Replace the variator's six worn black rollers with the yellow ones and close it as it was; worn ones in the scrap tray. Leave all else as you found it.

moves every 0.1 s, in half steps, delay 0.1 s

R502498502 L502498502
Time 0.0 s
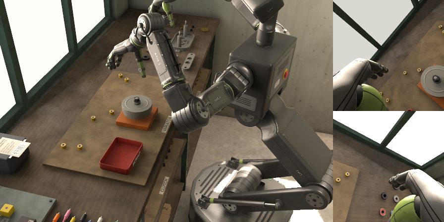C536 R494672649500600500418500557096t515488623i521606624m504606625r487607622l472604602e572647682 L467667537499600500582501443096t515512623i521394624m504394625r487393622l472396602e516670476

hold
Ri499500500m500490500r500497501
Ri497500500m500466493r500476499l501488505
Ri495500500m501445471r501442481l505457504
Ri495500500m502450457r502440455l507437481
Rm501472461r502461450l505449456
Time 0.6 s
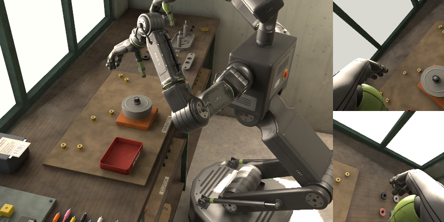C536 R494672649500600500418500557085t515488623i518605624m505571617r487578620l473589608e572647682 L467668537499600500582501443096t515512623i521394624m504394625r487393622l472396602e516670476

Rr502488467l503477457
Rm501497492
Rm501500495l500501491
Rr500501495l500501496 L502496500
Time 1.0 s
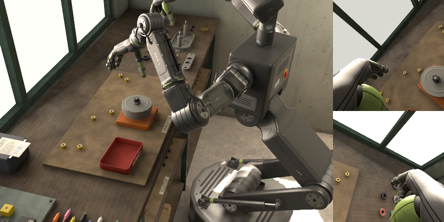C536 R494672649500600500418500557071t515488623i515605624m506543578r490539571l479538564e572647682 L467668537499600500582501443096t515512623i521394624m504394625r487393622l472396602e516670476

R502492500m500501497e498492498 L502490500e500496500
R502480500e498480498 L502478502e498484500
R502466502e498468498 L502466502e498470500
R502456502e500460498 L502456502e502458500
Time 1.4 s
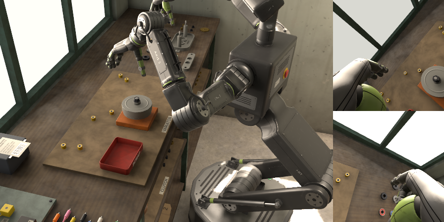C536 R494669649500600500418500557072t515488623i515605624m506544574r490540566l478539560e572644682 L467664537499600500582501443096t515512623i521394624m504394625r487393622l472396602e516666476

R502446502e500454494 L502444502e506446500
R504450500e498456496 L502448502e504450500
R504458500e498460498 L502458502e500462500
R502460502e498460498 L502460502e498466500
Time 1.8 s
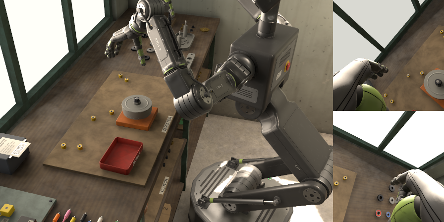C536 R495660649500600500418500557072t515488623i515605624m506544574r490540566l478539560e572636682 L467655537499600500582501443096t515512623i521394624m504394625r487393622l472396602e517657476

R500458502e500460498 L502458500e498462500
R502460502e498460500 L504458500e498466500
R504460500e498460500 L504458502e498464500
R504456500e498458498 L502454502e500458500
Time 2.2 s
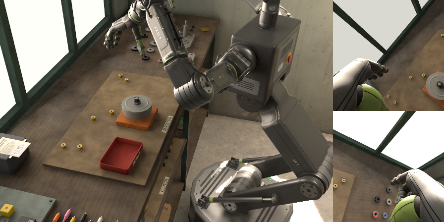C536 R494651649500600500418500557072t515488623i515605624m506544574r490540566l478539560e572627682 L467646537499600500582501443096t515512623i521394624m504394625r487393622l472396602e517649476

R502458502e498458498 L502456502e498462500
R502458502e500458498 L502458502e498464500
R502458500e500460498 L502460500e498464500
R504460500e498460498 L504460500e500464500
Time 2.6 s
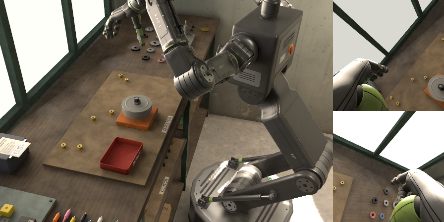C536 R494642649500600500418500557072t515488623i515605624m506544574r490540566l478539560e572618682 L467637537499600500582501443096t515512623i521394624m504394625r487393622l472396602e517639476

R504468500e498464502 L504466500e494476500
R504480502e498474504 L504478502e490488500
Le494500500
hold
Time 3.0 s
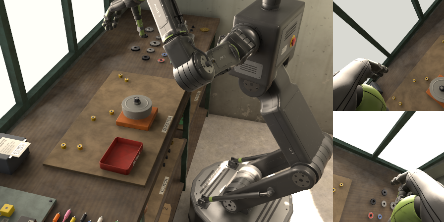C536 R494635649500600500418500557072t515488623i515605624m506544574r490540566l478539560e572611682 L467631537499600500582501443096t515512623i521394624m504394625r487393622l472396602e516634476

R504496500 L504496500
hold
hold
hold
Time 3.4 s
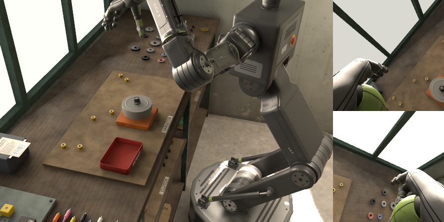C536 R494635649500600500418500557072t515488623i515605624m506544574r490540566l478539560e572611682 L467631537499600500582501443096t515512623i521394624m504394625r487393622l472396602e516634476

B499504502
B498510507
B496517512
B494524516
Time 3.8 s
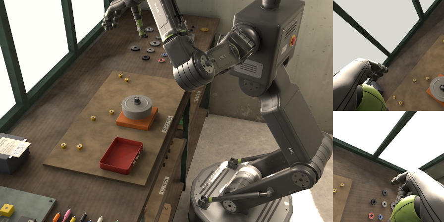C536 R493635647500600499417500556072t515488623i515605624m506544574r490540566l478539560e570611680 L467631535499600500582501443096t515512623i521394624m504394625r487393622l472396602e516634474

B493531520
B491536524
B490541528
B489546531
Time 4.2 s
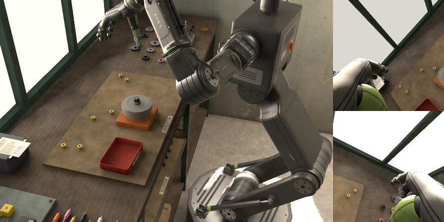C536 R483635624500600500413500550072t515488623i515605624m506544574r490540566l478539560e556611661 L465631511499600500586501449096t515512623i521394624m504394625r487393622l472396602e519634451

B488550534
B486553536
B486555537
B486557538
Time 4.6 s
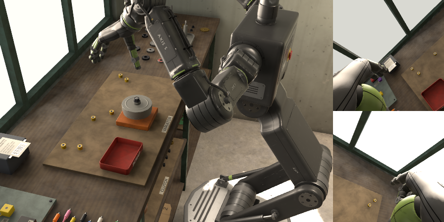C536 R473635595500600500409500542072t515488623i515605624m506544574r490540566l478539560e544611641 L465631481499600500590501457096t515512623i521394624m504394625r487393622l472396602e524634429

B485557538
B485556538
B486556538
B487554536
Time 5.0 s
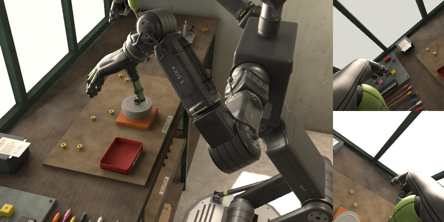C536 R464635556500600500405500531072t515488623i515605624m506544574r490540566l478539560e529611610 L469631441499600500595501468096t515512623i521394624m504394625r487393622l472396602e534634397

B487551534
B488546532
B489542529
B491538525
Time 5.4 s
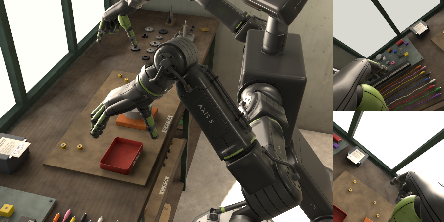C536 R459635516500600500402500520072t515488623i515605624m506544574r490540566l478539560e517611575 L478631403499600500598501479096t515512623i521394624m504394625r487393622l472396602e549633364

B493532521
B494525517
B495519513
B497512508
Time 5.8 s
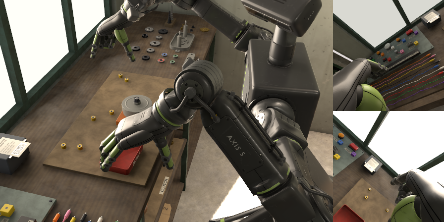C536 R459635497500600500401500514072t515488623i515605624m506544574r490540566l478539560e514611562 L484631385499600500599501485096t515512623i521394624m504394625r487393622l472396602e555633353

B499505503
hold
hold
hold
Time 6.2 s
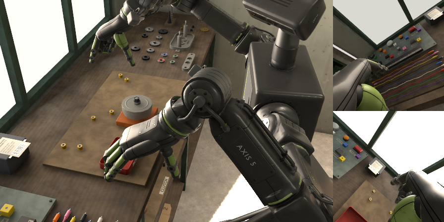C536 R459635493500600500401500513072t515488623i515605624m506544574r490540566l478539560e513611558 L486631381499600500599501486096t515512623i521394624m504394625r487393622l472396602e558633349

hold
hold
hold
hold
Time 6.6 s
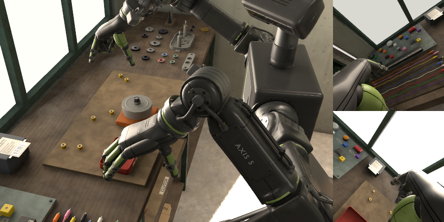C536 R459635492500600500401500513072t515488623i515605624m506544574r490540566l478539560e513611558 L486631381499600500599501486096t515512623i521394624m504394625r487393622l472396602e557634349

hold
hold
R504500498498500500500
R504504492492498498500
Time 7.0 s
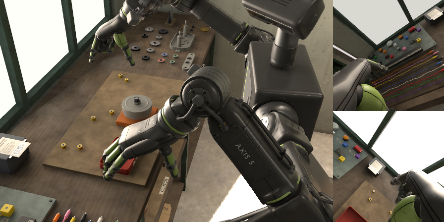C536 R459635493500600500401500513072t515488623i515605624m506544574r490540566l478539560e513611558 L486631381499600500599501486096t515512623i521394624m504394625r487393622l472396602e557633349

R506510484486498496500
R508514478480498492500e496512506
R511518470472498489500e494516508
R515518462464498487500e492524514
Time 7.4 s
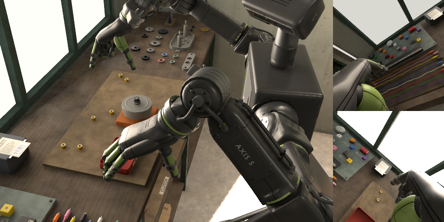C536 R460638488504599490401505511072t515488623i515605624m506544574r490540566l478539560e512613559 L486631381499600500599501486096t515512623i521394624m504394625r487393622l472396602e557633349

R519518454456498483500e492530518
R525516447448500479500e492536522
R531508445443502473500e492538522
R535498445437504467500e493544524
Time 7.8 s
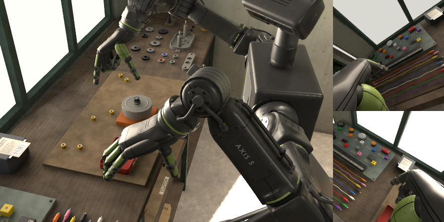C536 R464642477516590459402520506072t515488623i515605624m506544574r490540566l478539560e510619563 L486631381499600500599501486096t515512623i521394624m504394625r487393622l472396602e557633349

R535486447431508461500e493552526
R535474453427510456500e495556528
R533458461423512448500e499558530
R527444475421516440500e503562532
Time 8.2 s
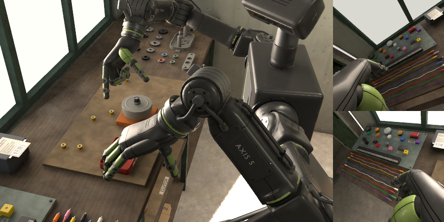C536 R472638463534552421412548494072t515488623i515605624m506544574r490540566l478539560e509630568 L486631381499600500599501486096t515512623i521394624m504394625r487393622l472396602e557633349

R518434492419518432500e505564530
R502428512416518424500e509570532
R485428534416518418500e515568534
R467434555414520412500e521570536
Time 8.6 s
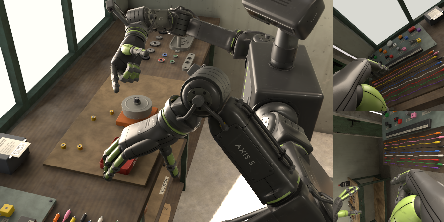C536 R475622460530480407442574465072t515488623i515605624m506544574r490540566l478539560e510643576 L486631381499600500599501486096t515512623i521394624m504394625r487393622l472396602e557633349

R452446575414520408500e525574533
R438464595414518404500e529572531
R428490612416518404500
R423518622416518404500
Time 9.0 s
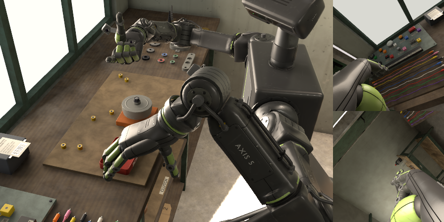C536 R462608477480423440485563424072t515488623i515605624m506544574r490540566l478539560e516658583 L486631381499600500599501486096t515512623i521394624m504394625r487393622l472396602e557634349

R425548628416520404500
R433578629418520404500
R443606629418522406500e549552527
R459626623420526410500e549546525
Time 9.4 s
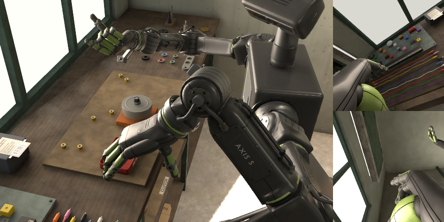C536 R443618506420440494500509400072t515488623i515605624m506544574r490540566l478539560e525671590 L486631381499600500599501486096t515512623i521394624m504394625r487393622l472396602e557634349

R478642614422530414500e550542523
R502652602426532416500
R522652592432534421500
R536638583436538425500e542518519
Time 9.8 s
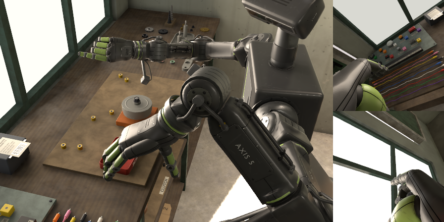C536 R437652532405510529469461413072t515488623i515605624m506544574r490540566l478539560e536680595 L486631381499600500599501486096t515512623i521394624m504394625r487393622l472396602e557634349

R542614579437542431500e532502519
R544586573437546439500e524492519
R545568565441548447500e518488516
R551554555445548453500e516486514
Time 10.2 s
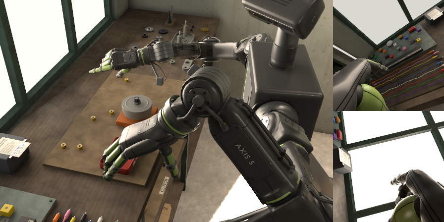C536 R446680549436569533425454452072t515488623i515605624m506544574r490540566l478539560e544681599 L486631381499600500599501486096t515512623i521394624m504394625r487393622l472396602e557634349

R555546547453546457500e514486514
R555536539459542461500e512488512
R553528531467538465500e510490510
R549522525473534471500e508490508
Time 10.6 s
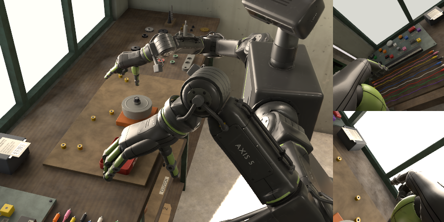C536 R459692559472595517404473496072t515488623i515605624m506544574r490540566l478539560e548679603 L486631381499600500599501486096t515512623i521394624m504394625r487393622l472396602e557634349

R542516519479530474500e506492506
R536512515484526480500e504494504
R528508513488520484500e504494504
R522506510492512488500
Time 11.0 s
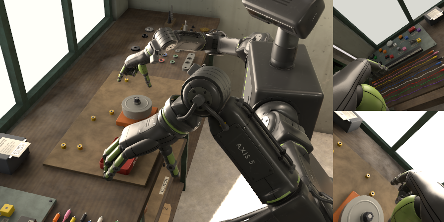C536 R469697563494600504403493522072t515488623i515605624m506544574r490540566l478539560e550677604 L486631381499600500599501486096t515512623i521394624m504394625r487393622l472396602e557634349

R512500506496508492500
R506500502
hold
hold
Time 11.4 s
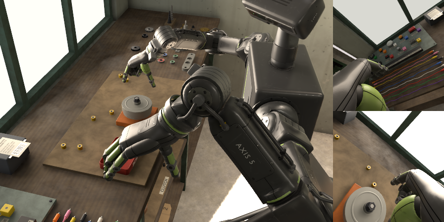C536 R472698564500600500404500528072t515488623i515605624m506544574r490540566l478539560e550676604 L486631381499600500599501486096t515512623i521394624m504394625r487393622l472396602e557634349

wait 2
R502498502
hold
R502496502
hold
R502498502
hold
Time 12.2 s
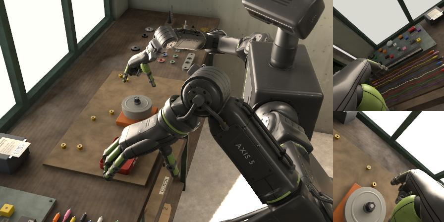C536 R473697564500600500404500528072t515488623i515605624m506544574r490540566l478539560e550676605 L486631381499600500599501486096t515512623i521394624m504394625r487393622l472396602e557634349

Rt500501501i500498501
R500498502500508500500t500512501i500483499
R500498502500522502500
R500498500500544502500t500514501i500487496
R498498500500566500500i501487483e443512467
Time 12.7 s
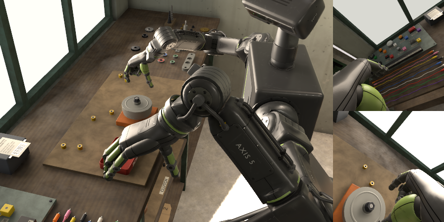C536 R473697564500600500408500539053t515499626i515589623m506544574r490540566l478539560e549677604 L486631381499600500599501486096t515512623i521394624m504394625r487393622l472396602e557634349

R496500500500572500500t500504498i501488485e439494469
R498502500500564500500t500506493i501490488e450468483
R498504500500558500500t501510485i501491497e456432497
R500510502500558500500t501510484i501495500e456404499
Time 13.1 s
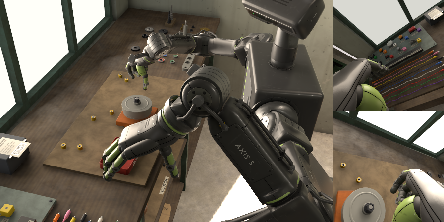C536 R472698564500600500438500578037t516508622i516575608m506544574r490540566l478539560e538675598 L486631381499600500599501486096t515512623i521394624m504394625r487393622l472396602e557634349

R500516504500566500500t501510488i501495500e454398491
R500522504500572500500t500510494i500498500e449410475
R498534504500578500500t500508498i500499500e451436467
R498550504500578500500t500503499i501494498m500500499r500500499l500500499e453474459
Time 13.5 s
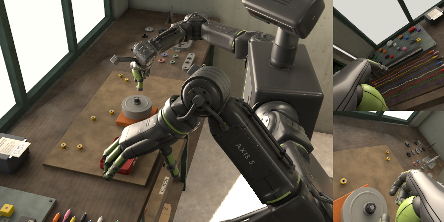C536 R471702564500600500485500599021t516521607i517569608m506544574r490540566l478539560e528655596 L486631381499600500599501486096t515512623i521394624m504394625r487393622l472396602e557634349

R500552502500564500500t500496500i500499500m500499500r500500499l501500500e465496467 L502498502
R502540502500542502500t501502500m500500501r500499500e477500476
R504522504500522502500t501508498i501495498m500500499r500500499l500500499e488496488
R504508502500508500500t500502500i500501500m500501500r500500501l500499500e496496496
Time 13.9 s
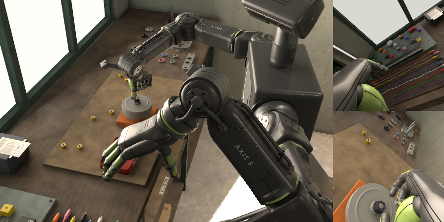C536 R471712564500600500526500597018t517522607i517567608m506543574r490540566l479539560e520652589 L486631381499600500599501486096t515512623i521394624m504394625r487393622l472396602e557634349

Rt500501500l500500501e498500498
Rm500500501r500500501l500500501
hold
R500504500
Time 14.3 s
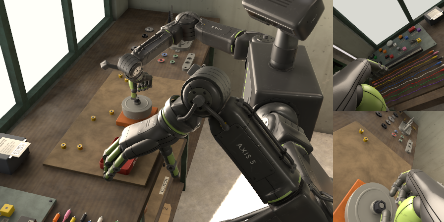C536 R471713564500600500528500596016t517525606i517568607m506544574r490540566l479539560e520651589 L486631381499600500599501486096t515512623i521394624m504394625r487393622l472396602e558633349

R500512500500498500500
R500520500e494492494
R500526500e492486490
R500522500e492488492
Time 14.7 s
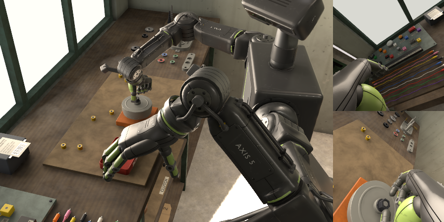C536 R470717564500600500527500596016t517525606i517568607m506544574r490540566l478539560e519651588 L486631381499600500599501486096t515512623i521394624m504394625r487393622l472396602e558633349

R502516502e496494496
Re498496498
hold
hold
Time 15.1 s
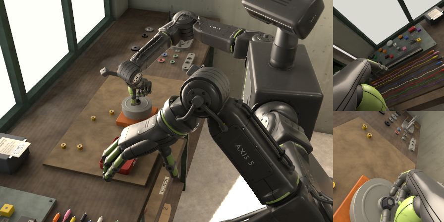C536 R470719564500600500527500596016t517525606i517568607m506544574r490540566l478539560e518649587 L486631381499600500599501486096t515512623i521394624m504394625r487393622l472396602e557634349

Rt500503500i500497500
Rt500505500i500495500
hold
Ri500495500
Rt500502500i500495500
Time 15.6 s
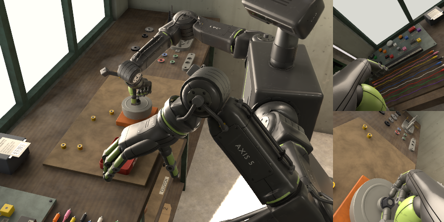C536 R470719564500600500527500596010t517529606i518564607m506544574r490540566l478539560e518649587 L486631381499600500599501486096t515512623i521394624m504394625r487393622l472396602e557634349

Ri500500501
Rt500502500i500501500
Rt501503498i501494497m500500499r500500499l500500499
Rt501510495i502487493m500500497r500500497l501500497
Rt502516491i504482489
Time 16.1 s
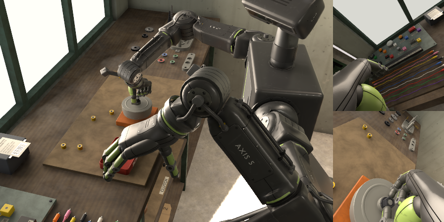C536 R470719564500600500527500596006t517532606i518562608m506544574r490540566l478539559e518649586 L486631381499600500599501486096t515512623i521394624m504394625r487393622l472396602e557634349

Rm500500497r500500497l501501497
Rt502517491i504481489m500500497r500500497l501500497
Rm500500497r500500497
Rm500500497r500500497l500500498
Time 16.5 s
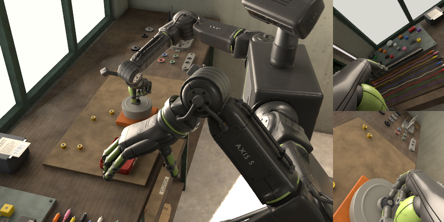C536 R470719564500600500527500596006t518532606i518562608m506544570r490540562l479539556e518649587 L486631381499600500599501486096t515512623i521394624m504394625r487393622l472396602e557634349

Rm500500497r500500497l500500498
hold
R500500500500492500500m500500497r500501497l500501498
R502500500500482500500
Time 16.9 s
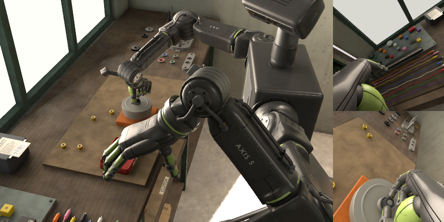C536 R470719564500600500526500596006t518532606i518562608m506544566r490540559l479539553e518649587 L486631381499600500599501486096t515512623i521394624m504394625r487393622l472396602e557634349

R502500500498466500500
R502500502498452500500m500501498r499501499l500501499
R500500502500442500500
R500500502500438500500e527484525
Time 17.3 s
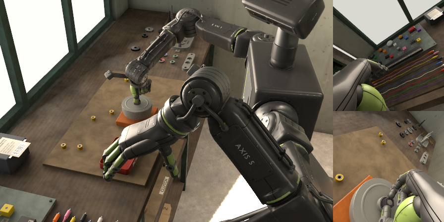C536 R470719564500600500498500600006t519532606i518562608m506544564r490541557l478541552e521648590 L486631381499600500599501486096t515512623i521394624m504394625r487393622l472396602e557634349

R500500502498422500500r500502499l500501499
R500500502498404500500
R498500502500392500500e575490554
R498500502500384500500
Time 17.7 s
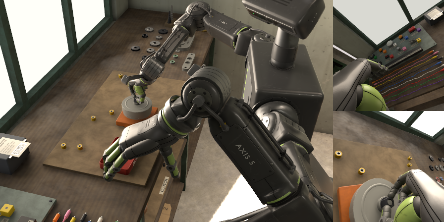C536 R470719564500600500439500579006t518532606i518562608m506545563r490543556l478542551e530645598 L486631381499600500599501486096t515512623i521394624m504394625r487393622l472396602e557634349

R500500502498390500500e585498546
R500500500498400500500e567490531
R500502500500410500500
R500502500500428500500e530488511
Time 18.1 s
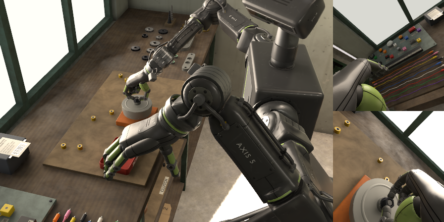C536 R470719565500600500401500512006t518532606i518561608m506545563r490543556l478542551e547643608 L486631381499600500599501486096t515512623i521394624m504394625r487393622l472396602e558633349

R500502500498442500500
R500502500498448498500
R500502500500450498500
R500502500500450500500e498508500
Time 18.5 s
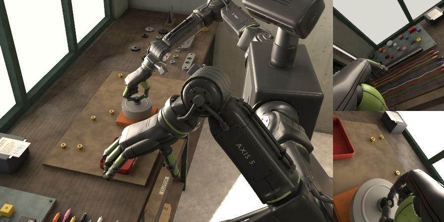C536 R469719565500600500407500463006t519532606i518561608m506545563r490543556l478542551e552640609 L486631381499600500599501486096t515512623i521394624m504394625r487393622l472396602e557634349

R500502500500448500500e502530504
R500502500500446500500
R500502500500446498500
R500502500500442498500
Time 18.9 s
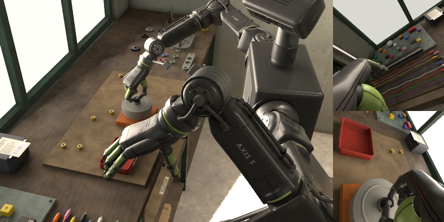C536 R469719565500600500425500434006t519532606i518561608m506545563r490543556l478542551e551645610 L486631381499600500599501486096t515512623i521394624m504394625r487393622l472396602e557634349

R500500500498430498500
R500500498498418498500
R500502498500404500500
R502502498500390500500e417516452
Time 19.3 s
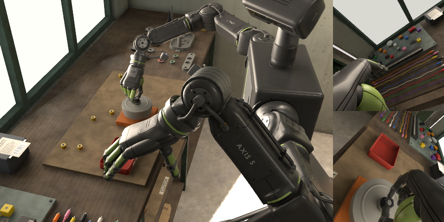C536 R469719564500600501471501404006t519532606i518561608m506545563r490543556l478542551e544650607 L486631381499600500599501486096t515512623i521394624m504394625r487393622l472396602e557634349

R502500498498382498500t499517491
R502500498500380496500e402512424
R502500498500380496500
R502500498500380498500e424500422
